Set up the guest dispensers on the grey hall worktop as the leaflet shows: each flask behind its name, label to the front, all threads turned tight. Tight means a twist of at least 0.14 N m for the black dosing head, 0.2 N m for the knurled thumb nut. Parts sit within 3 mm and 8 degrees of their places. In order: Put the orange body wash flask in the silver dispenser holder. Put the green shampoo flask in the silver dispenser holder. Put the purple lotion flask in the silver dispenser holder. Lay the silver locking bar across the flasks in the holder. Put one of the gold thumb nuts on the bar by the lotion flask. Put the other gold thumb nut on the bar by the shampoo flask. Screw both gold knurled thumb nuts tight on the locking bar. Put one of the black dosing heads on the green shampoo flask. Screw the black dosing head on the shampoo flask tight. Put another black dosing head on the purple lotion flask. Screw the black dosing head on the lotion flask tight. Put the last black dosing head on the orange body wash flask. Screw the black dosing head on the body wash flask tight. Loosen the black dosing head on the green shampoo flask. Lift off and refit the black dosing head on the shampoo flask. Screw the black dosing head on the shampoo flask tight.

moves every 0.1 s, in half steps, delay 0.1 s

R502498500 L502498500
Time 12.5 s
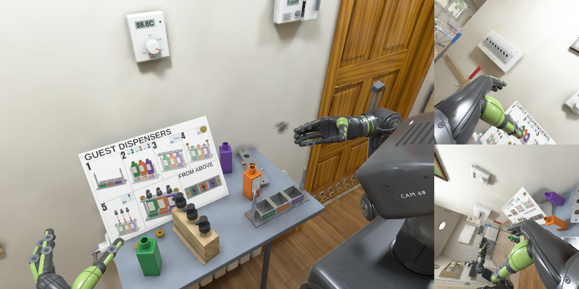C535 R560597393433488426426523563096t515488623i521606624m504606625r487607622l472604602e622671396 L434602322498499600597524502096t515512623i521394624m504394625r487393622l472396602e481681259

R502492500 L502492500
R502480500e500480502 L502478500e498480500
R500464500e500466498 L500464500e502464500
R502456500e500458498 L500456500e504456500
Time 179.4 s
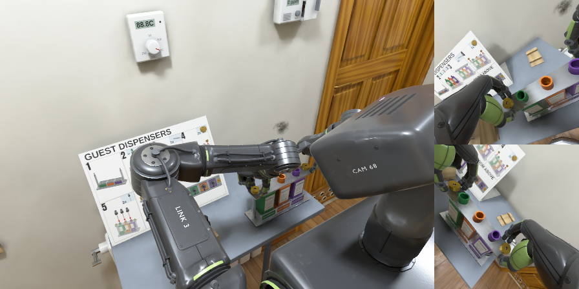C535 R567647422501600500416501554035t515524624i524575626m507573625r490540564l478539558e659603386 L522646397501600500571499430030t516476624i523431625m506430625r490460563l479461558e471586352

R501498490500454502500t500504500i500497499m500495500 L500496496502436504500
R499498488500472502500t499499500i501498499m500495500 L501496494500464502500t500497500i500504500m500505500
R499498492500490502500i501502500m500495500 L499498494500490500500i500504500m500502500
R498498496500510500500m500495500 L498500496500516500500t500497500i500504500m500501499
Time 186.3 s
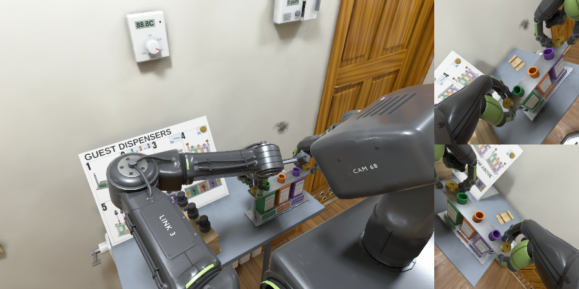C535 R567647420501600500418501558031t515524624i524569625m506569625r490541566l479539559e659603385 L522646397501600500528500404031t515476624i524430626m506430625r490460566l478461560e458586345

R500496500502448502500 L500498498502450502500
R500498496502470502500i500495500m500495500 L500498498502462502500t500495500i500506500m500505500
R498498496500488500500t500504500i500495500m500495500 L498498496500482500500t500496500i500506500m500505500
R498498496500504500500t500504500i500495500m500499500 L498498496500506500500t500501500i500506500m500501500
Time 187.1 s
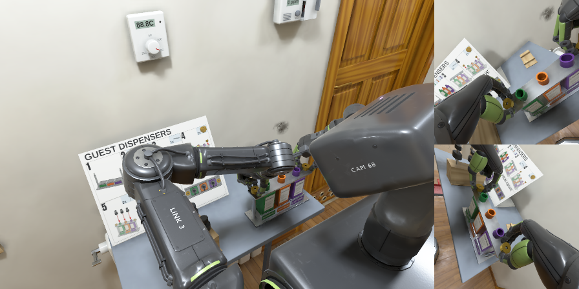C535 R567647421500600500410500543017t515531624i524561625m507565625r490541565l479539558e660603384 L522646397500600500534500406017t517469624i524438626m506436625r490460565l479461559e458586345

R498496498500546500500t504520493i498491497m499486495r500500497l501500497 L500498496500552498500i497518493m500516493r500500497
R500498498500550500500t505522492m500486494r500500497 L500496496500548498500t498470487r500500497l501500498e468506475
R500498498500554500500t506525490i498490496m499484493r500500497l500500498 L500496496500546500500t496470487r500500497l500500498
R500498496498554500500t506529488i498489495m499483492r500500497l500500498e478488524 L503496494500542500500t494470487i498519493r500500497l500500498e485504485
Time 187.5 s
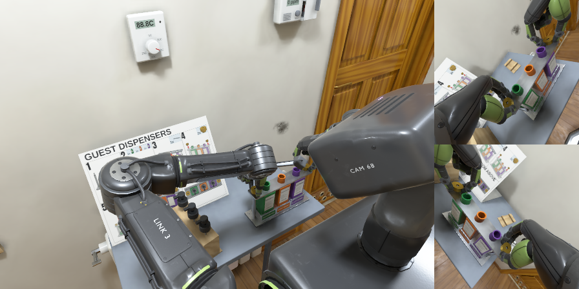C535 R567647421500600500431500572016t513531624i523560625m507564626r490540561l479539555e658603386 L521646397500600500497500400014t522467624i522438626m506438624r490460561l479460556e450588340

R500498496498552498500t506530487i498488495m499482491l500501498 L501498494500536498500
R500498498500540498500t507529487r500501497l500501498 L501498494500526498500t491471487m500513494r500499497l500499498
R500498498500520500500m498481491
R502496496500506500500 L503496494498504500500t488472487i498519492l500499498
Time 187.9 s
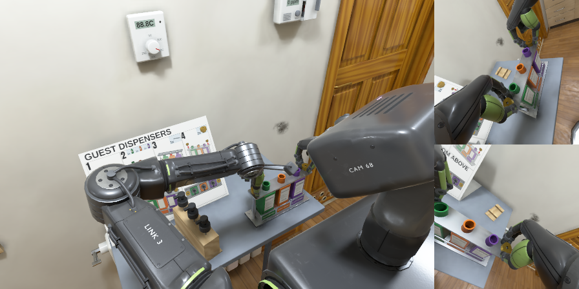C535 R566647421500600500458500591015t512532623i524559624m508565625r490541558l479540552e654601391 L521646397500600501475501403013t524466624i522438626m506439624r490460558l478460553e447589337

Rt508529487r499501498l500501499
Lt486472486r500499499l500499499
Rt504515495i499494498m500490496r500500499 Lt495486495i500510497m500506497
R502496498500498500500t499500500i500499500m501500500r501499501l500499501 Lt501500500i501500500m500501500r500500501l500500501
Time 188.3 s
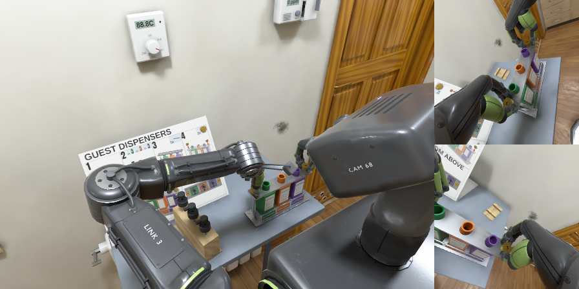C535 R566647421500600500458500591015t514532623i524560624m505565625r490542556l478541551e654601391 L521646397500600500474500403013t524466623i522438626m506439624r490459557l478458552e447589337

R504498500500486500500t500498500i500502500m500502500 Lt500502500i500498500m500498500r500501501l500501501
R504498498500470500500t500497500i500504500m500504500r500500501 Lt499504500i499496500m500496500
R502498498500450500500t500495500i500507500m500506500r500500502l501500502 L503492494t496508500i499493500m500492500r500500502l500500501
R500498500500432500500t500494500i499507500m501503500l500500503 L500486496t494508500i501494499m501492500r500500502l500500502
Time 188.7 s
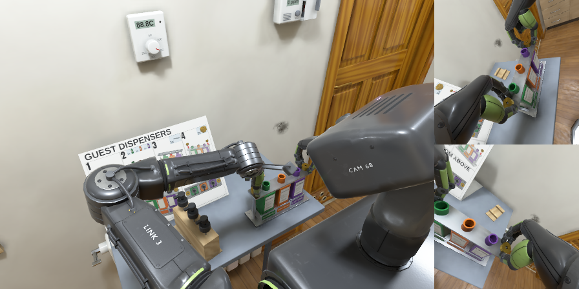C535 R567647421500600500444500583022t514529624i524564625m505568625r491541558l478540552e657602387 L521646396500600500473500404020t524470624i522434626m505435625r490459558l478459552e447589337

R500496500500426502500t501496501r499500504l500499503 L498480498t493505500i501497499m501493500r500499504l501502503
R498496500500428502500r499500504l500500502 L496478498t495502501i501500500m501499501r500500504l501502504
R498496500502440502500t501505501i500497501m500495500r500499506l501499505 L496480498t497500500i501500500l500500503
R498496498502454502500 L498480498t498500500m500503500r500500502l500499503
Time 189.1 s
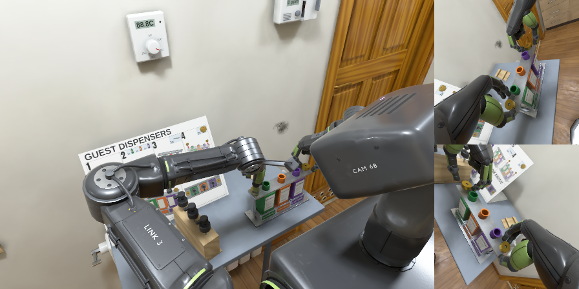C535 R568647421501600499410501543031t515524625i523570625m506570625r490541562l478540556e660603385 L522642396500600500473500404032t517476624i523430625m506428625r490459562l478461556e447587336

R498496498502472502500t500506500i500496500m500495500 L500484496r500500502l501500502
R498498498500488500500t500506500i500494500m500495500 Lr500500502l501501502
R500498496500504500500t500501500i500494500m500495500 Lr500500502
R500498496500520500500i500495500m500499500 L498498498
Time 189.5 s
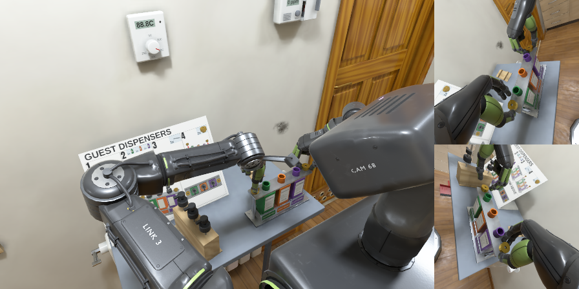C535 R567647421500600500404500527020t515529625i523564626m506564626r490540566l479539560e659603385 L522640396500600500474500404031t515476624i524430625m506430625r490459565l479461559e447586336

R498498496500532500500t501510497i500497498m500496498
R500498496500540498500t502523492i499491496m500490495r500501498l500501498 Lr500501501
R500498496500544498500t504533487i498487495m499485493r500500497l501500497
R498498496500546500500l501500497
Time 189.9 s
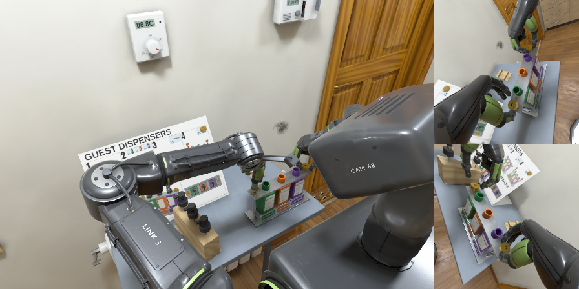C535 R567647421500600500414500551017t513531624i525562625m507564625r490540565l479539559e660603385 L521640396500600500474500404031t515476624i524430625m506430625r490460566l479461560e447586336

R498498498500550500500t507531487i497486495m499484493r500500497l501500497
R498498498500554500500t510533485i496485494m499482491r500500497
R498498500500554500500t512533485r500500497l500500498e478490522
R500498500500552498500t513533485r500500497l500500498
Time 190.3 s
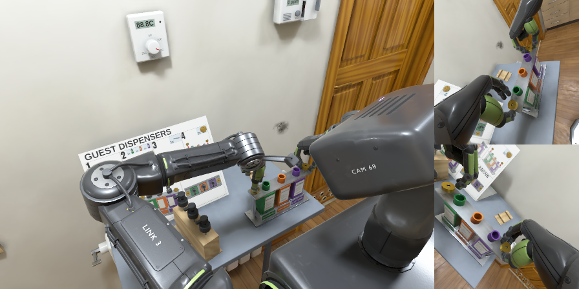C535 R567647421500600500439500579015t508533624i524561625m505563625r491540561l479539555e657602388 L521640396500600500474500404031t515476624i524430625m506430625r490460566l479461560e447586336

R500498500500540498500t516533486l500500498
R500496498500520500500t517533485m501483492r499501497l500501498
hold
hold
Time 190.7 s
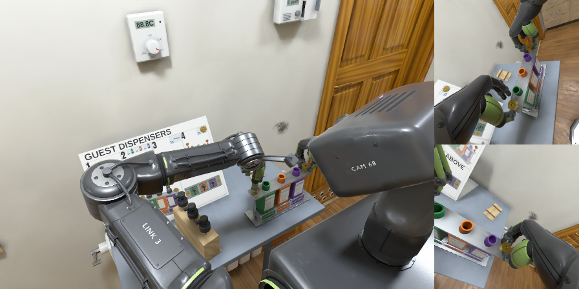C535 R567647421500600500458499591015t508532624i523561625m506563625r490540558l479540552e654602391 L521640396500600500474500404031t515476624i524430625m506430625r490460566l479461560e447586336

R498498496t517534484i497484494r500501499l500501499
hold
hold
Rt517534485r500502499l500501499 L496498498
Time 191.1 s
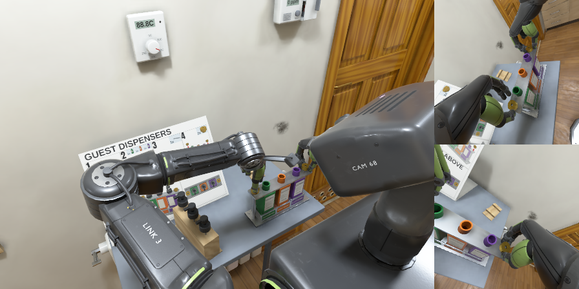C535 R567647421500600500458499591015t509532624i523562625m507563625r490541557l478541551e654602391 L522640396500600500474500404031t515476624i524430625m506430625r490460566l479461560e447585336

hold
Rt518534484
hold
hold
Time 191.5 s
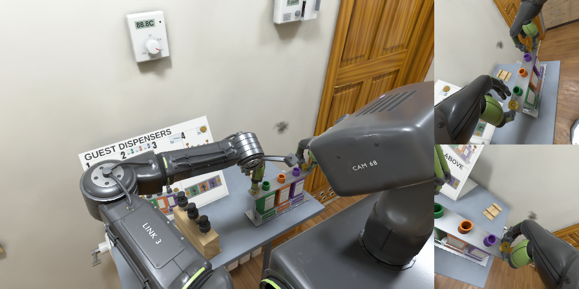C535 R567647421500600500458500591015t510532624i523562625m507563625r490543556l478542551e654602391 L521640396500600500474500404031t515476624i524430625m506430625r490460566l479461560e447586336

Rt510518494i499491497m499491496
R498498496500496500500t499500500i500499500m500499500
R498498496500478500500t499498500i500502500m500502500
R500498496500460500500t500496500i499504500m500504500
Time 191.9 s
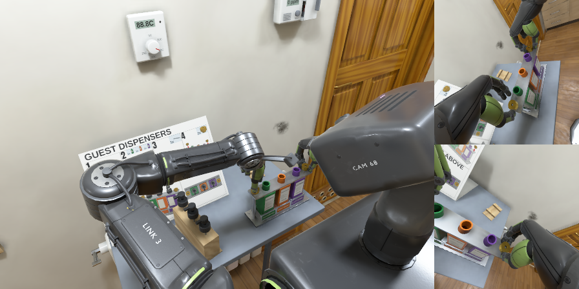C535 R567647421500600500454500589018t509530624i524563625m507563625r490543556l478542551e655602389 L521640396500600500474500404031t515476624i524430625m506430625r490460566l479461560e447586336

R500498496500442500500t502492500i500508500m500508500r500499502l500499501
R500498498500428500500t504493500i500508500m500508500r500497503l501497503
R502496500500428502500t504497500i500503500m500504500r500498506l500499504
R500496500502434502500t504507500i500495500m499495500r500499509l501499508
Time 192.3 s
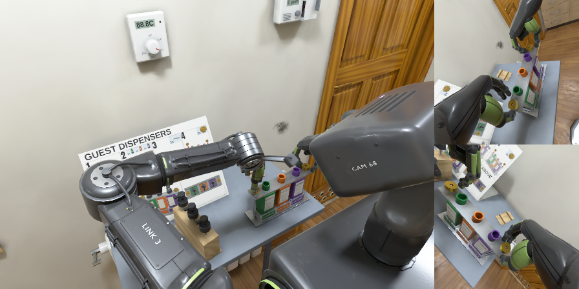C535 R567647421501600500419501559034t512523624i524571625m507572625r490541558l478540553e660603385 L521640396500600500474500404031t515476624i524430625m506430625r490460566l479461560e447586336

R498496500502448502500t502506500i500495500m499495500r500500507
R498498498502464500500t501505500i500495500m500495500
R500498498502480500500t500499500i500495500m500495500
R500498498500496500500i500495500m500495500
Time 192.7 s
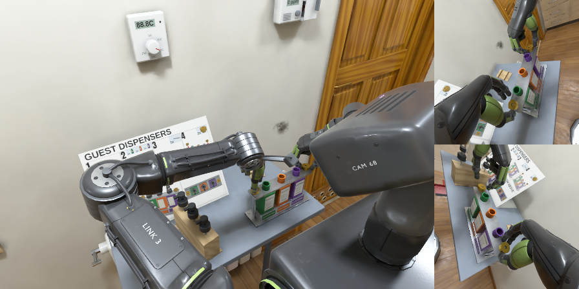C535 R567647421500600500404500528023t515528625i524565625m506566625r490540566l479539560e659603385 L521640396500600500474500404031t515476624i524430625m506430625r490460566l479461560e447586336

R500498498500514500500i500495500m500495500
R498498496500528500500i500500499m500495500
R500498496500540500500t501512497i499494498m500495498r500500499l500500499
R502498496500548498500t503525492i498488496m499490495r500500497l500500497
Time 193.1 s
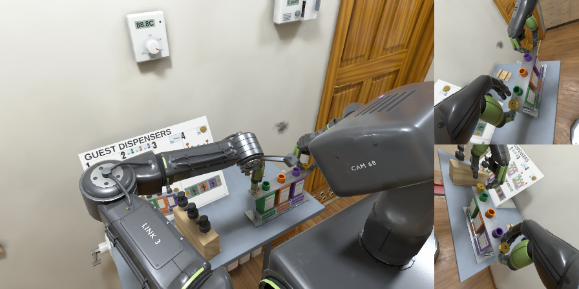C535 R567647422500600500409500541021t515526624i524562625m507562626r490540566l479539560e660603384 L521640396500600500474500404031t515476624i524430625m506430625r490460566l479461560e447586336

R501498494498552498500t504530488i498485495m499486492
R500498496498554500500t505529488i497485494m499483491r500500497l501500497
R500498496500558500500t507529488i497485494m499482491r500500497e484492519 Le500500498
R500498496500562498500r500500497l501501498
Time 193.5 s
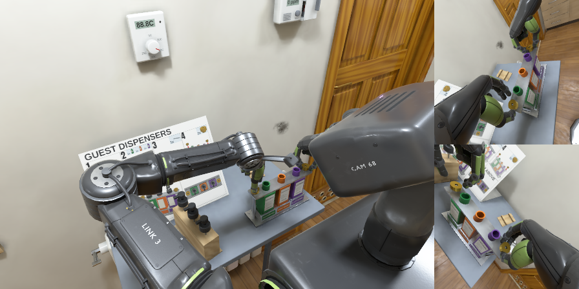C535 R567647421499600499431500573015t511531623i524560625m507563625r490540563l479540556e658602386 L521640396500600500474500404031t515476624i524430625m506430625r490460566l479461560e447585336

R500498498500564498500t511528488r500500497l500500498
R500498498498566498500t513528489r500500497l500500498
R502498498498570498500
R502498498500570498500t515528489m499481491r500501497l500501498
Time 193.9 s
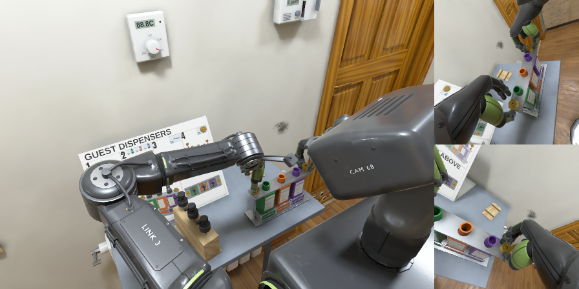C535 R567647421500600500473500596014t507532623i525558624m506563625r491540559l479540554e649601395 L521640396500600500474500404031t515476624i524430625m506430625r490460566l479461560e447585336

R502498496500562498500t516528488 L500498496
R502498496498552498500t518528488
R504498496498532498500r499501499l500501499
Rt520529488
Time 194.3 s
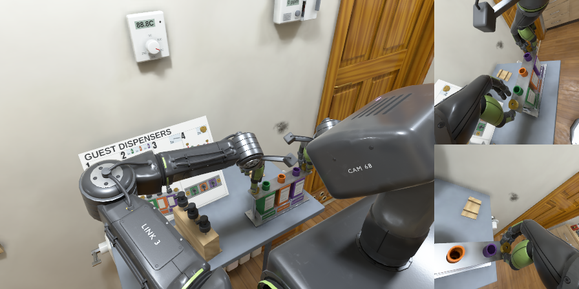C535 R566647421500600501514499599013t506532622i525557624m506563625r491541557l479541552e639600402 L521640396500600500474500404031t515476624i524430625m506430625r490460566l479461560e447585336

hold
Rt521529487i495487494m499481490r500502499
R500498498500500500500
Rt522530486
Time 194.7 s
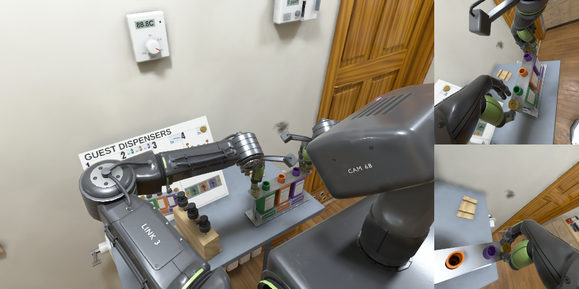C535 R566647421500600501515499599014t507532623i525558624m507564625r490543556l478542551e639600402 L521640396500600500474500404031t515476624i524430625m506430625r490460566l479461560e447585336

R502498496
hold
hold
hold
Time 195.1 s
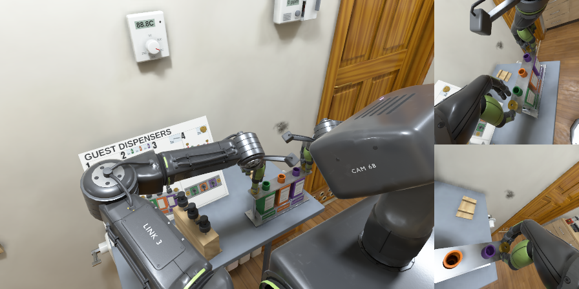C535 R567647422500600501515499599016t511531623i523561625m508562624r490543556l478542551e640600402 L522640396500600500473500404031t515476624i524430625m506430625r490460566l479461560e447585336

R496498498500500500500
hold
hold
hold
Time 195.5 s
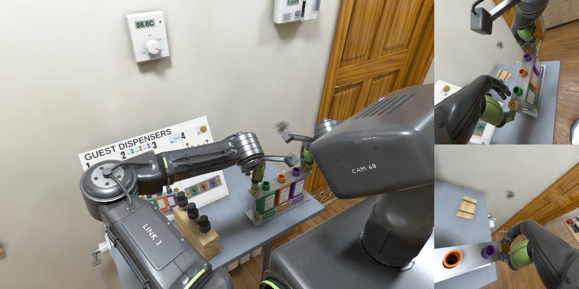C535 R567647422500600501514499599016t511531623i523561625m508562624r490543556l478542551e640600402 L521640396500600500474500404031t515476624i524430625m506430625r490460566l479461560e447585336

Rt514527489i498485494m497485493
Rt508512497i499494498m499494498
Rt500499500i500501500m501501500
Rt501497500i500503500m501503500
R496498496t501496500i500505500m501505500
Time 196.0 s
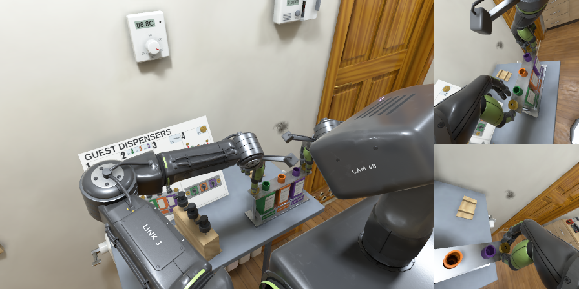C535 R567647422500600501514499599019t509529623i523562625m507563625r490543556l478542551e640600402 L521640396500600500474500404031t515476624i524430625m506430625r490460566l479461560e447585336

Rt504493500i500508500m500508500r500498504l500499501
Rt505494501i500506501r500499503l501498505
R500498496t504497501m499503501r500498507l500499504
Rt502500500r500500504l500499503
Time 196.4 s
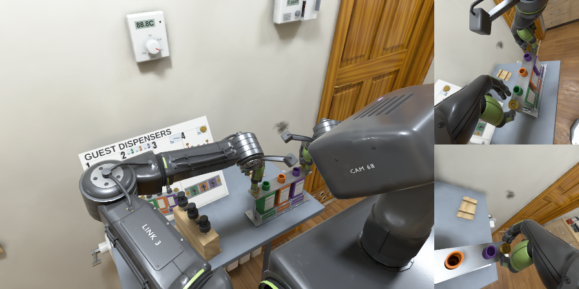C535 R566647422500600501515499599033t514522624i523570625m508571625r490542559l479540554e639600402 L521640396500600500474500404031t515476624i524430625m506430625r490460566l479461560e447585336

Rt501502500r500500504l500500502
Rr500500502
Rr500500502l500500502
hold
Rr500499501l500500502
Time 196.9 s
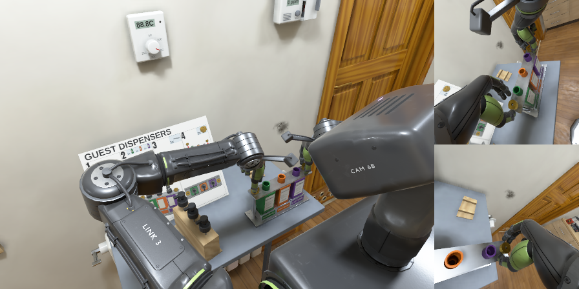C535 R567647421500600501515499599032t515524624i523570626m507570626r490541565l478540558e640600402 L521640396500600500474500404031t515476624i524430625m506430625r490460566l479461560e447585336

R498484496498504500500r500499501 L489490493502500500500
R499468494t500496501i500504500m500503500r500499501l501500501 L475480488504498500500
R479452488500494498500t500493501i500507500m500507500 L454466478506498503500
R452444481500484498500t500494500l501499501 L437454470508498503500
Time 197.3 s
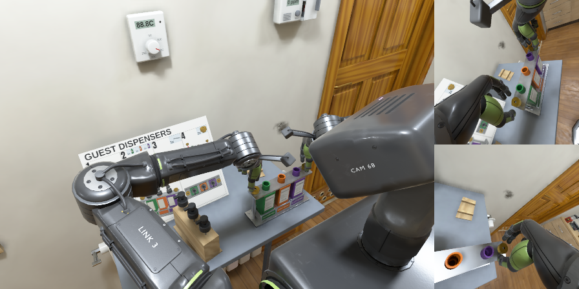C535 R565641421500600500514500599039t515520625i523574626m507574626r490540566l479540559e637597403 L516636394499600502474502403031t515476624i524430625m506430625r490460566l479461560e443584331

R424450473500474500500 L425444467512496503500
R405466467500466500500e427474527 L417438464514494505500e455480417
R397480464500460500500t500499500e421478527 L415436464515494507500e460482410
R395488464500456500500e422486521 L417436464515494507500e462490408
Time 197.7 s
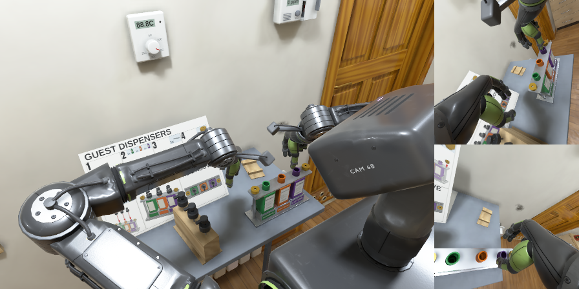C535 R546634414501600500490500599046t515517624i523577626m507577626r490540566l479539560e622592409 L498623388495599513478511403031t515476624i524430625m506430625r490460566l479461560e433580312

R395492462500454502500e422490517 L417438462515494509500
R395494462500450502500 L417436462517494510500
R397496464500448502500 L419436462517492508500
R395498464500448502500 L417436464517492510500
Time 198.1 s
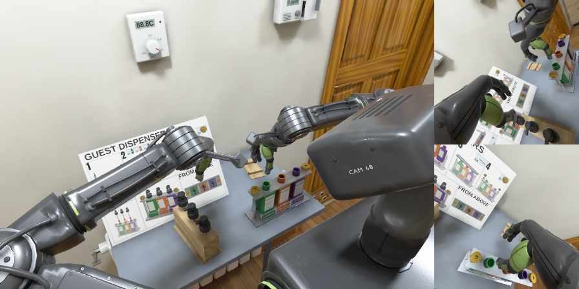C535 R522633407501600500454501589046t515516625i523577626m507577626r490540566l479539560e605590412 L479609380488596525482523404031t515476624i524430625m506430625r490460566l479461560e427582291

R395498464500448502500 L417438466515494509500
R397498466500448502500e430506499 L419438466513494507500
R397498466500450504500e430506495 L425440469511496507500
R397498466500452504500e425508491 L432446472509496507500
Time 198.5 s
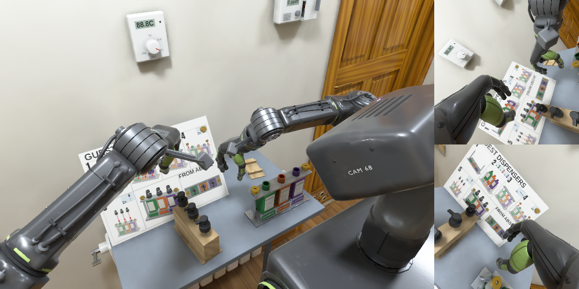C535 R499633399501600500424501565046t515516625i523577626m507577626r490540566l479539560e588592412 L460596373481592535484532407031t515476624i524430625m506430625r490460566l479461560e425586275

R397498466500454502500e421510487 L450458477508496505500
R399498466502458502500e417510480 L467470485
R404496469500466504500e422510477 L485484493502500502500
R414494472500474504500e428506473
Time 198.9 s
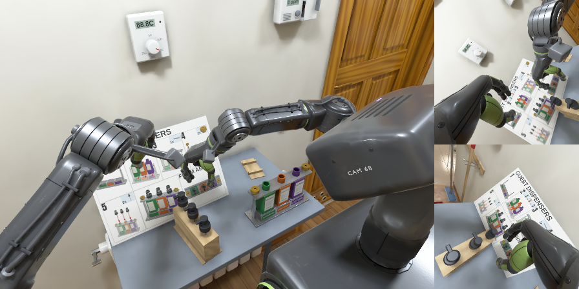C535 R475633392501600500407501538046t515516625i523577626m507577626r490540566l479539560e570593408 L451589369479590538485535408031t515476624i524430625m506430625r490460566l479461560e425588269

R436492480500482502500
R457494486500488502500
R480496494
R496498498502498502500
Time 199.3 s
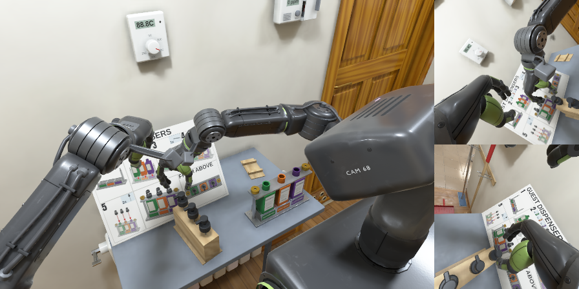C535 R464632388501600500404501528046t515516625i523577626m507577626r490540566l479539560e561593404 L451589369478590538485535408031t515476624i524430625m506430625r490460566l479461560e425587269

hold
hold
hold
hold
R504498500
